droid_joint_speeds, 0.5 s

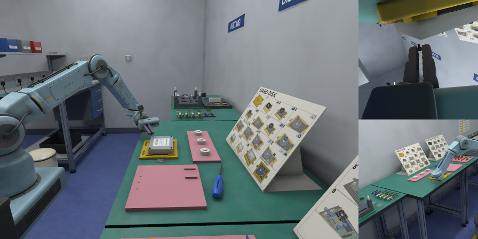R joints 27 62 -5 81 -86 109 -68, 424 -390 880, -82 -47 -33, 49 -87 0, 6. Torso joints 506. Base. Camera -508 -496 1219, 96 -3 -29, -3 -100 0

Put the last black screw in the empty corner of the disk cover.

[0.01, 0.04, -0.01, -0.06, 0.00, 0.00, -0.02, 1.00, 0.000, 0.000, 0.000, 0.000]
